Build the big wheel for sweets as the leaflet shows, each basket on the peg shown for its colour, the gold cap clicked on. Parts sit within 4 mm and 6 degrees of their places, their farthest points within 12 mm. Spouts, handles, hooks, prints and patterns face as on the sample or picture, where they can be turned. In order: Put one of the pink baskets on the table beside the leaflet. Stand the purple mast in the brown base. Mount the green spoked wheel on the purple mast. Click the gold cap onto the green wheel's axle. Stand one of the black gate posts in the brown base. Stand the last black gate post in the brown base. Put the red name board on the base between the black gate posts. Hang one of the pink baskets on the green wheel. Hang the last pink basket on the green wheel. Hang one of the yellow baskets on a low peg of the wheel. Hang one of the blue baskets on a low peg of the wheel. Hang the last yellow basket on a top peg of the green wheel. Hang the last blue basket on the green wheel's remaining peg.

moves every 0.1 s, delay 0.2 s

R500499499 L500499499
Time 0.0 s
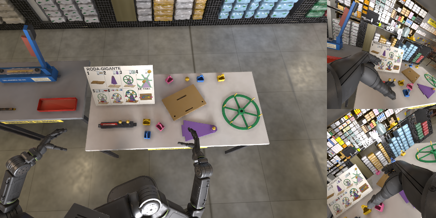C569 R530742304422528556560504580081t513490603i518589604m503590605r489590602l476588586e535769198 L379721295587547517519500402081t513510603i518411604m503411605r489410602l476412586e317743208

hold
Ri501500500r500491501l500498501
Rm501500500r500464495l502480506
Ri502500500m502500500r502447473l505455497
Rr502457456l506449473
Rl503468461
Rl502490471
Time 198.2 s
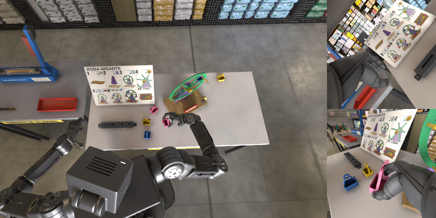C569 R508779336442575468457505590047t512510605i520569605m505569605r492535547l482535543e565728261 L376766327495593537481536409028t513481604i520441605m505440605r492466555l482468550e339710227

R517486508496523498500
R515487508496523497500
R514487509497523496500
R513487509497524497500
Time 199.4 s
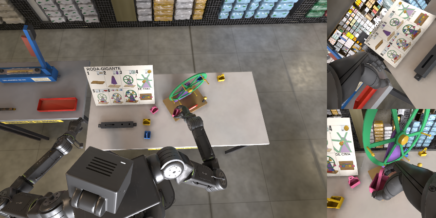C569 R522765348440578515539512591047t512510605i520569605m505569605r492535547l482535543e559731247 L376766327495593537481536409028t513481604i520441605m505440605r492466555l482468550e339710227

R499492508503524496500
R496494507503523495500
R493496506503523495500
R491498506503523494500e457525508
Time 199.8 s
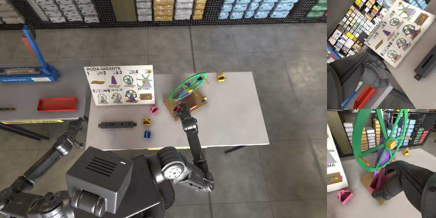C569 R522762351450580533563507577047t512510605i520569605m505569605r492535547l482535543e546741246 L376766327495593537481536409028t513481604i520441605m505440605r492466555l482468550e339710227

R491499505502521494500e468518511
R491499505502518495500e477513511
R494499503502513496500e484509509
Re490505505
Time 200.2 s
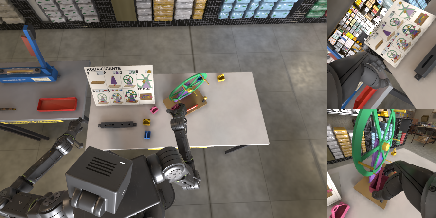C569 R520762354465582546580501559047t512510605i520569605m505569605r492535547l482535543e534748249 L376766327495593537481536409028t513481604i520441605m505440605r492466555l482468550e339710227

hold
hold
hold
hold
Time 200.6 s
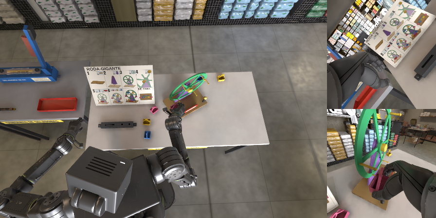C569 R519762354470582549584499554047t512510605i520569605m505569605r492535547l482535543e531750250 L376766327495593537481536409028t513481604i520441605m505440605r492466555l482468550e339710227

hold
hold
R501501499
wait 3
R500499502498502500500
R499499504497504500500
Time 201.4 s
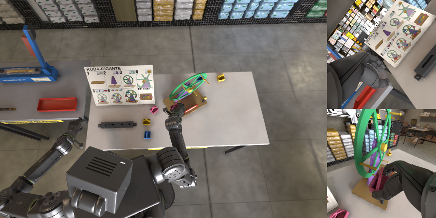C569 R519762354470582549584499554047t512510605i520569605m505569605r492535547l482535543e531750250 L376766327495593537481536409028t513481604i520441605m505440605r492466555l482468550e339711227

R498499506497504500500
R496499507
R495498509
R494498510
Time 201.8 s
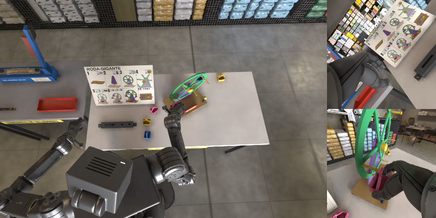C569 R518762356472583547586500551047t512510605i520569605m505569605r492535547l482535543e529751254 L376766327495593537481536409028t513481604i520441605m505440605r492466555l482468550e339711227

R494498511
R494500511
R496502508
R498505504
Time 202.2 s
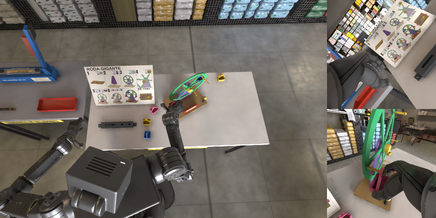C569 R516762360472583547586500551047t512510605i520569605m505569605r492535547l482535543e527752258 L376766327495593537481536409028t513481604i520441605m505440605r492466555l482468550e339711227

R500506501
R500507499i498493500m501494499r499501500
hold
R500503499
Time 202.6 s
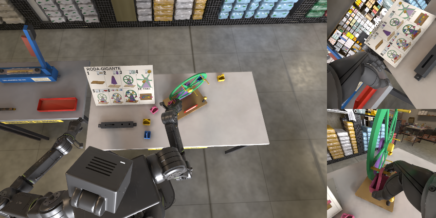C569 R515764361472583547586500551047t512510605i520569605m505569605r492536547l481535543e526752259 L376766327495593537481536409028t513481604i520441605m505440605r492466555l482468550e339711227

hold
hold
hold
Rt501510499i500495500m500495499
Rt500503500i500498500m500498500
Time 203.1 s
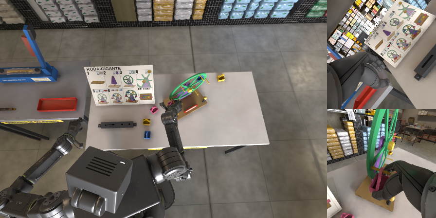C569 R515765361472583547586500551047t512510605i519569606m506569605r491536547l481535543e526752258 L376766327495593537481536409028t513481604i520441605m505440605r492466555l482468550e339711227

Rt500499500i500501500m500501500
Rt500499500i500501500m500501500
Rt500499500i500502500m500502500
Rt500498500i500503500m500503500
Rt500497500
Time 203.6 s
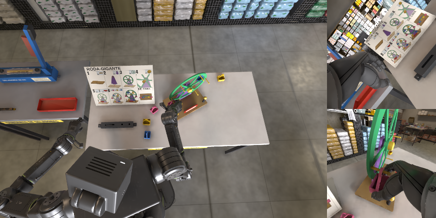C569 R515765361472583547586500551050t512508605i519571606m506571605r491536547l481535543e526752258 L376766327495593537481536409028t513481604i520441605m505440605r492466555l482468550e339711227

Rr500500501l500500501
Rr500500503l501498504
Ri501500500r500499503l500499503
Rm499500500r500498505l501498504
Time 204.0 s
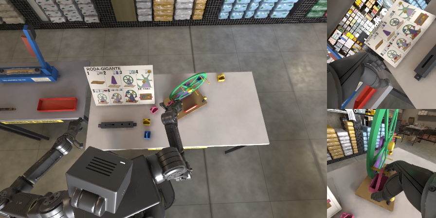C569 R515765361472583547586500551055t512506605i519573606m506573605r491536548l482535544e526752258 L376766327495593537481536409028t513481604i520441605m505440605r492466555l482468550e339711227

Rr500499503l500499503
Rr500500503l501499503
Rr500500502
hold
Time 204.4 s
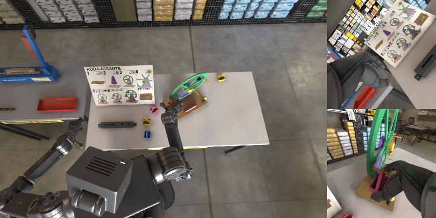C569 R515765361472583547586500551056t512505605i520573606m505573605r491535554l482533549e526752258 L376766327495593537481536409028t513481604i520441605m505440605r492466555l482468550e339711227

R503494497r500500501l500500501e506498500
R506486492r500500501
R508477486t501497500i500503500m500502500
R509472480r500499501e503498490
R505480472503497498500m500502500e496498474
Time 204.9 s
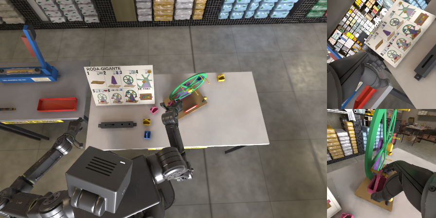C569 R517761359472583547586500551057t512505605i520574606m505574605r491534555l482533550e528752258 L376766327495593537481536409028t513481604i520441605m505440605r492466555l482468550e339710227

R499495462506494495500e509488451
R490513455509491493500e527475437
R483526454510489493500e535465437
R475535460510488496500e529468451
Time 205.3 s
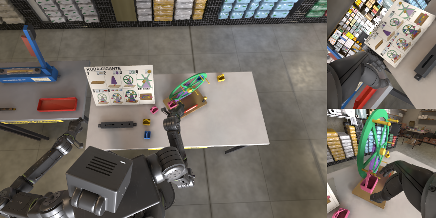C569 R517758348473582551583493555061t513503605i520576606m505575605r491534556l482533550e532748244 L376766327495593537481536409028t513481604i520441605m505440605r492466555l482468550e339710227

R466539470507488499500e516478469
R459540480503490502500e501493486
R456541489499493504500e496504504
R460541501497496505500e491513516
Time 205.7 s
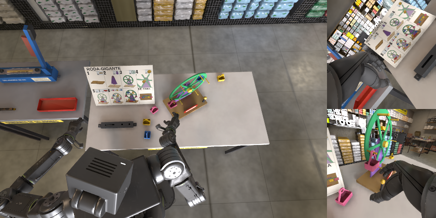C569 R506770337469578554575485564061t513503605i520576606m505576605r491534556l482533550e538740231 L376766326495593538481536409028t513481604i520441605m505440605r492466555l482468550e339710227

R468539516497498507500e486519527
R478535532498500508500e484521534
R486530544500501510500e485520541
R493523547501501511500
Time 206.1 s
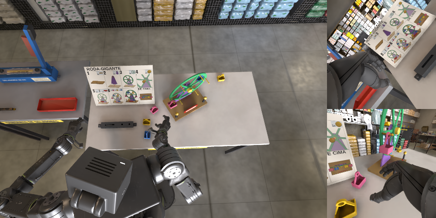C569 R494784341462577551574492567061t513503605i520576606m505576605r491534556l482533550e533746238 L376766327495593537481536409028t513481604i520441605m505440605r492466555l482468550e339711227

R497517543502501510500
R500510531
R501505517501500504500
hold
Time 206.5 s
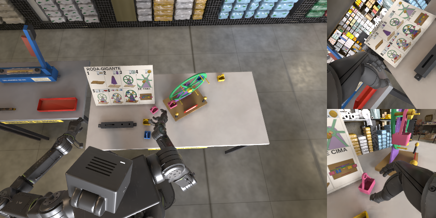C569 R491791355454572553575499566061t513503605i520576606m505576605r491534556l482533550e530750251 L376766327495593537481536409028t513481604i520441605m505440605r492466555l482468550e339711227

hold
R501499500
hold
hold
hold
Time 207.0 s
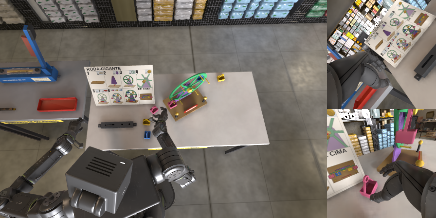C569 R491791357453571553575500566061t513503605i520576606m505576605r491534556l482533550e529751252 L376766327495593537481536409028t513481604i520441605m505440605r492466555l482468550e339710227

R495507506
R490515512500501500500e491505516
R486520516e491505523
R486521516e490505523
R488519514e488504520
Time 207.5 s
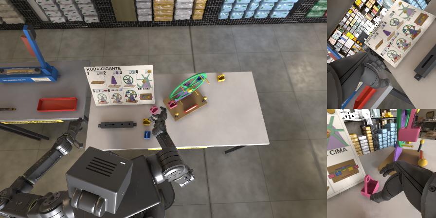C569 R489794360453571553575500566061t513503605i520576606m505576605r491534556l482533550e527752256 L376766326495593538481536409028t513481604i520441605m505440605r492466555l482468550e339710227

R490517512e491503518
R494511507e495502513
Re499501508
hold
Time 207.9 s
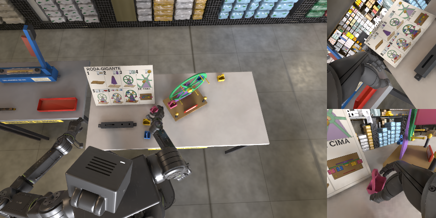C569 R485801365454571553575500566061t513503605i520576606m505576605r491534556l482533550e524753263 L376766327495593537481536409028t513481604i520441605m505440605r492466555l482468550e339710227

Rt500502500i500499500m500497500
Rt500508500i500493500m500492500
Rt500512500i500490500m500488500
Rt500511500i500490500m500488500
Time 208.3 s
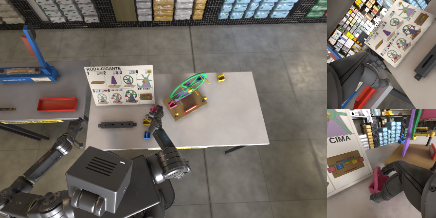C569 R484801365454571553575500566059t513504605i520575606m505574605r491534556l482533550e524753263 L376766327495593537481536409028t513481604i520441605m505440605r492466555l482468550e339710227

Rt500498500i500489500m500500499
Rt500504500i500500499m500499499
Rt500511499i499501499m500497498r500500498l501500498
Rt501517498i499500499m500494499
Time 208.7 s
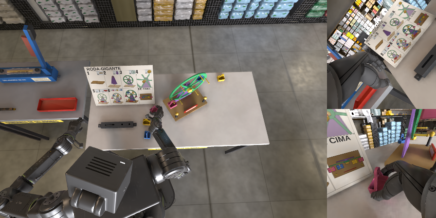C569 R484801365454571553575500566049t513506605i520566606m505567605r491534556l482533550e524753263 L376766327495593537481536409028t513481604i520441605m505440605r492466555l482468550e339710227

Rt501513499i499496500r500500497
Rt500512499i500493500m500491499l501500498
Rr500500498
Rr500500498l500500498
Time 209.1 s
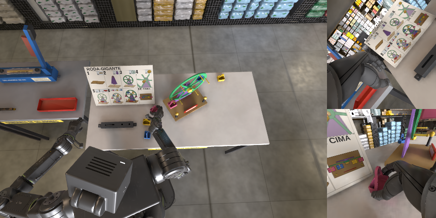C569 R484801365454571553575500566047t513509605i520568605m505568605r491533553l483533547e524753263 L376766327495593537481536409028t513481604i520441605m505440605r492466555l482468550e339710227

hold
Rt500513499i499495500r500500498l500500498
hold
R500494500r500501498l500501498
R501485499
R504475495
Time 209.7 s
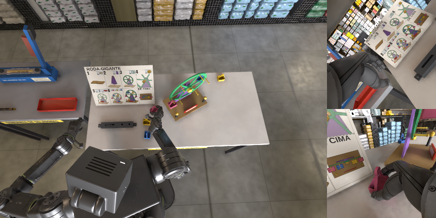C569 R484801365454571553575500566047t513509605i520568606m505568605r492533550l482533545e524753263 L376766327495593537481536409028t513481604i520441605m505440605r492466555l482468550e339710227

R511470487499499499500i500495499r500501498l500501499
R520469476497499498500e532489483
R530471464495498498500e542483476
R537475456494498498500e548476470
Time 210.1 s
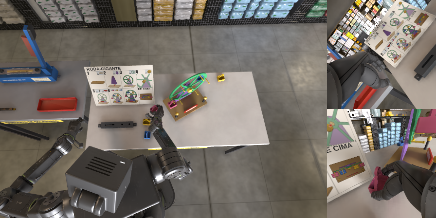C569 R486793363454572553575500566047t513509605i520568605m505568605r492535548l482534543e530751260 L376766327495593537481536409028t513481604i520441605m505440605r492466555l482468550e339710227

R542478452493497498500
R546480453493498497500
R550481457493499497500
R554481466494500498500e546455474
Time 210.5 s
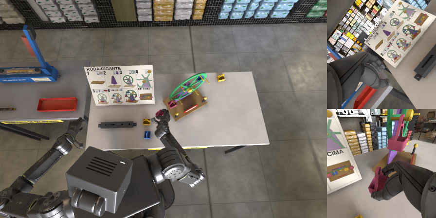C569 R499785348455576546574503568047t513509605i520568605m505568605r492535547l482534543e547742249 L376766327495593538481536409028t513481604i520441605m505440605r492466555l482468550e339710227

R559481477495502499500e545452481
R563481490496504500500e540454490
R565483503498505500500e533459497
R564484514500506499500e527466504
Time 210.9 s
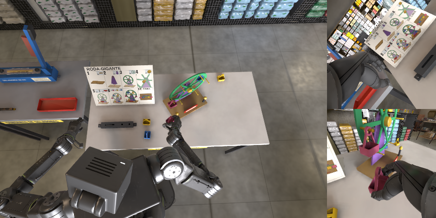C569 R518779337457580541574506567047t513509605i520568605m505568605r492535547l482534543e562726241 L376766327495593538481536409028t513481604i520441605m505440605r492466555l482468550e339711227

R563486522501506498500e522472511
R560488529503505497500e518480516
R556491537505503495500e514488522
R551491544506502495500e511494528
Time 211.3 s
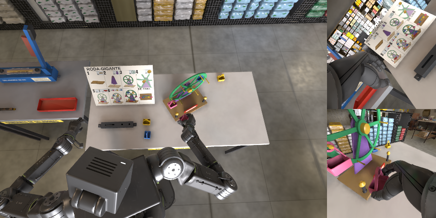C569 R540774343460581542578506562047t513509605i520568605m505568605r492535547l482534543e571716244 L376766327495593537481536409028t513481604i520441605m505440605r492466555l482468550e339710227

R546489549507503496500e509497534
R541485552507504498500
R538482553507505501500
R536479554506506503500
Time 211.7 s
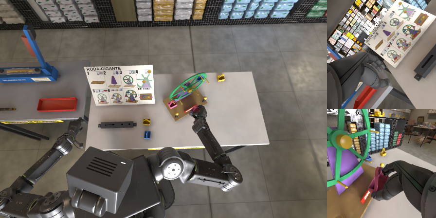C569 R557771358464580549580499560047t513509605i520568605m505568605r492535547l482534543e574714255 L376766327495593537481536409028t513481604i520441605m505440605r492466555l482468550e339711227

R536478554506506504500e505490545
R533478550506506504500e504488543
R528481543505506503500
R520485530504504502500
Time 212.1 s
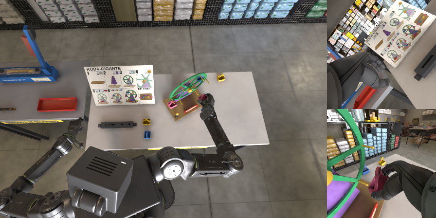C569 R569764377464575556583498555047t513509605i520568605m505568605r492535547l482534543e576710270 L376766327495593537481536409028t513481604i520441605m505440605r492466555l482468550e339711227

R511491516502503501500
hold
hold
hold
